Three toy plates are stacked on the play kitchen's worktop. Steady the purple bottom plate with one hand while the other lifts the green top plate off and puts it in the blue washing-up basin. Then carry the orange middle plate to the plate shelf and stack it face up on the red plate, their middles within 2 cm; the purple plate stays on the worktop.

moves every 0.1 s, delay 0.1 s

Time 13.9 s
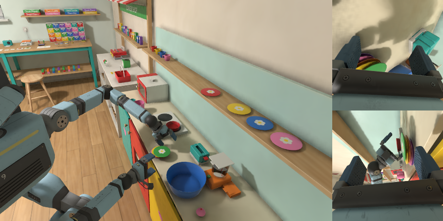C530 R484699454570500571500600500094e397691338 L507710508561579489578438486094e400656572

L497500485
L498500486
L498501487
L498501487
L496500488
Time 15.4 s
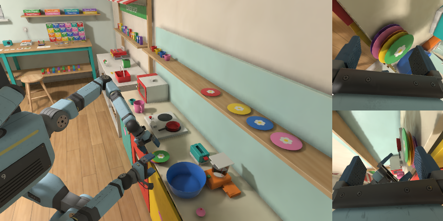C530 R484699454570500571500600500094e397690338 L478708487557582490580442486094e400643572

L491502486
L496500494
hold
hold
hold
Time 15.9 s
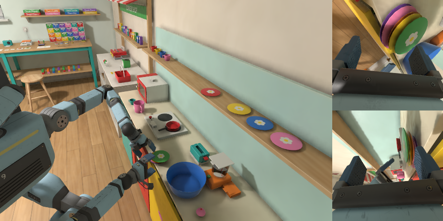C530 R484699454570500571500600500094e397690338 L475709482555583491582444486094e400652572

R500502500 L501502500
R500508500e500508500 L500508500e500510500
R500514500e501513500 L500514500e500514500
R500514500e501513499 L500514500e500513500
R500507500e501508500 L501507500
L500502500
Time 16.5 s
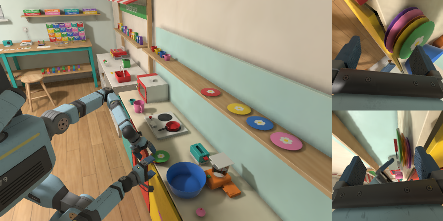C530 R484705454570500571500600500094e397696338 L475714482555583491581444486094e400658572

hold
hold
hold
hold
Re503493499
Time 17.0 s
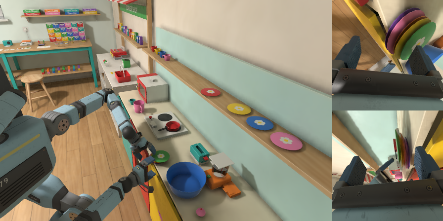C530 R484705454570500571500600500094e397696338 L475714482555583491581444486094e400658572

Re507484498
Re509477498
Re510473500
Re510471501
R500500504500499500500e507478504
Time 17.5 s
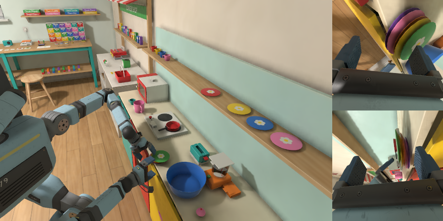C530 R484705454570500571500600500094e402684337 L475714482555583491581444486094e400658572

R499499514500496500500e502496512
R498499523501493499500e496514517
R498500525501491499500
R499500522501493500500
R501500515500496500500
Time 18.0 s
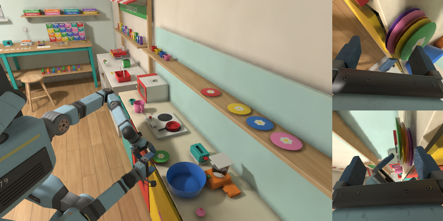C530 R484704465561498579501600502094e400691346 L475714482555583491582444486094e400658572

R502500510
R504501506
R504500506
R505500506
R504500505
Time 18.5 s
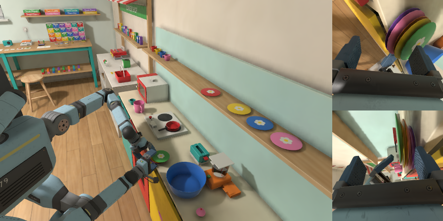C530 R486705469560498580501600501094e399691352 L475714482555583491581444486094e400658572

hold
hold
hold
hold
L511501501
L521503501
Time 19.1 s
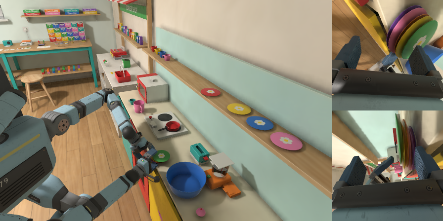C530 R486704470560498580501600501094e400690353 L477714482556583491581444486094e400662572

R501501501 L523505501
L519505501
L512507500500500500500
L504509500
L495506501
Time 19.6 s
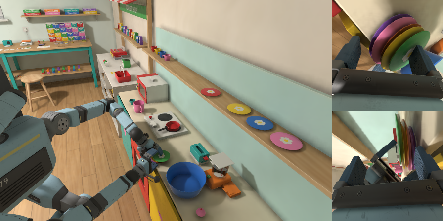C530 R486705470560498580501600501094e400690353 L485717483555583490582444486094e401676569

L489503502
R500501501 L486503503
L486503503
L486503503
L486503502
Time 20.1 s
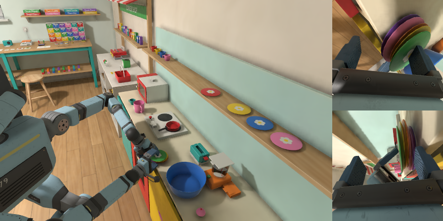C530 R486705470560498580501600501094e400690354 L479718484556582490581443486094e400663572

L486503502
L487502503500500500500
L493499502499500494500
L499495500498500486460
L501491499497500483460
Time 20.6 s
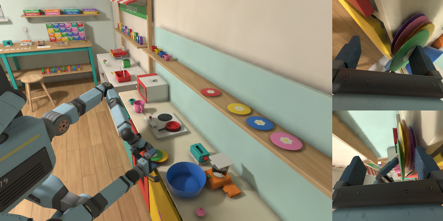C530 R486705470560498580501600501093e400690354 L474717485565575489574434487094e400645572

L502489499496500482460
L502491500497500482460
L502493500497500482466
L502495499497500481500
L502496499497500481500
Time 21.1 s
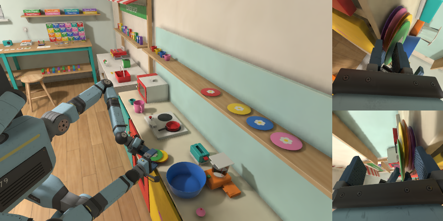C530 R486705470560498580501600501094e400690354 L475712484587547485546412492022e399643572

L501497500497501481500
L500496500497501482478
L500497500498500489500
L501499500
hold
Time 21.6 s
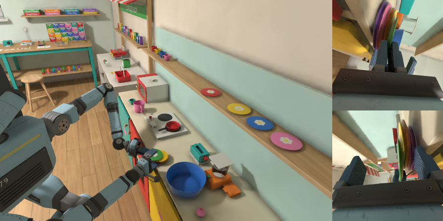C530 R486705470560498580501600501093e400690354 L476710484596524483524403496007e399649572

L501500500
hold
hold
L498494500
L497487501
L496481501
